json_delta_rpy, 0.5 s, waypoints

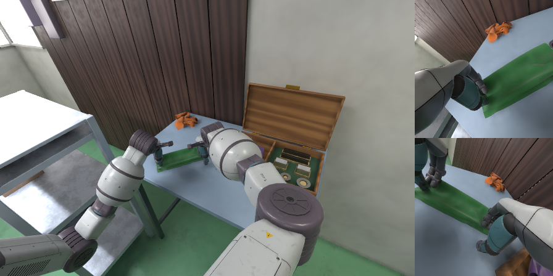R 863 125 877, -2 1 -100, 68 74 0, 43, tips 21 26 153, 30 89 154, 6 89 154. L 737 312 876, 1 0 -100, -67 -74 -1, 6, tips 21 -45 153, 30 -71 154, 6 -71 154. Base. Camera 289 -304 1554, 65 45 -61, 52 -85 -8

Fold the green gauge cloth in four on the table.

{"right": {"position": {"x": -0.1, "y": 0.0, "z": 0.0}, "thumb": {"thumb_x": -0.2, "thumb_y": -0.7, "thumb_z": 0.6}, "index": {"index_x": 0.0, "index_y": 0.1, "index_z": 0.0}, "middle": {"middle_x": -0.1, "middle_y": 0.7, "middle_z": 0.3}}, "left": {"position": {"x": -0.3, "y": 0.3, "z": -3.1}, "rotation": {"roll": 0.0, "pitch": -0.1, "yaw": 0.0}, "thumb": {"thumb_x": 0.1, "thumb_y": 0.3, "thumb_z": 0.1}, "index": {"index_x": 0.0, "index_y": -0.2, "index_z": 0.1}, "middle": {"middle_x": 0.0, "middle_y": -0.2, "middle_z": 0.1}}, "base": {"forward": 0.0, "left": -0.1, "turn_left": 0.0}}
